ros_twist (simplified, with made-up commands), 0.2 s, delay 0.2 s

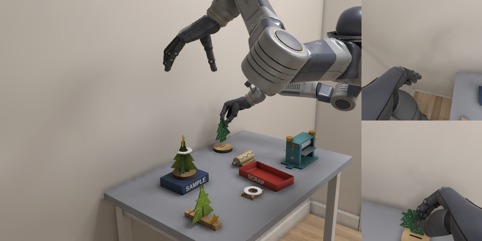R 660 -254 121, 19 56 -81, 97 -22 8, 0, tips 15 40 125, 24 53 126, 6 53 126, -10 43 56, -22 42 51. L 461 308 472, 14 -8 -99, -86 -51 -8, 96, tips 15 12 123, 21 -106 124, 4 -106 125, -13 -107 122, -28 -104 102. Base. Camera -92 1168 652, 54 -78 -31, -83 -56 -4

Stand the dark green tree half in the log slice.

right_twist: {linear: {x: 0.001, y: 0.004, z: -0.031}, angular: {x: 0.02, y: 0.04, z: 0.03}}
right_gripper: {position: 0.000}
right_thumb: {thumb_x: 0.000, thumb_y: 0.000, thumb_z: 0.000}
right_index: {index_x: 0.000, index_y: 0.000, index_z: 0.000}
right_middle: {middle_x: 0.000, middle_y: 0.000, middle_z: 0.000}
right_ring: {ring_x: 0.000, ring_y: 0.000, ring_z: 0.000}
right_little: {little_x: 0.000, little_y: 0.000, little_z: 0.000}
left_twist: {linear: {x: 0.000, y: 0.000, z: 0.000}, angular: {x: 0.00, y: 0.00, z: 0.00}}
left_gripper: {position: 0.096}
left_thumb: {thumb_x: 0.000, thumb_y: 0.000, thumb_z: 0.000}
left_index: {index_x: 0.000, index_y: 0.000, index_z: 0.000}
left_middle: {middle_x: 0.000, middle_y: 0.000, middle_z: 0.000}
left_ring: {ring_x: 0.000, ring_y: 0.000, ring_z: 0.000}
left_little: {little_x: 0.000, little_y: 0.000, little_z: 0.000}
cmd_vel: {linear: {x: 0.000, y: 0.000}, angular: {z: 0.00}}
